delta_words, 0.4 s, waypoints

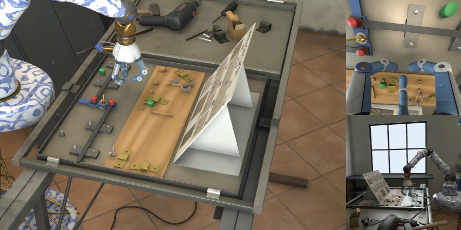R -138 1073 1597, -1 100 1, 64 0 77, 25, tips 0 -21 133, 17 10 133, -18 10 133. Base. Camera 2024, 1 61 80, 100 -1 0

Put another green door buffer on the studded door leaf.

R right 65 down 10 near 70 tipaway 0 close 1t500500500i500500500m500500500 B500500500
